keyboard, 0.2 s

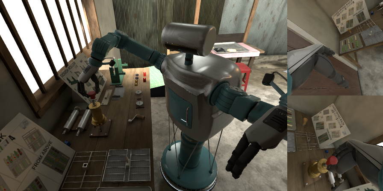R -277 394 621, -1 100 1, -79 0 -62, 31, tips 16 21 125, 21 67 125, 4 66 126. L 228 336 216, 0 100 0, 88 0 47, 96, tips 15 12 123, 21 -106 124, 4 -106 125. Base. Camera 642, -3 56 83, 100 6 0

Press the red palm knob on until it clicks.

R> a3 f2 s1 i2 l1 x15
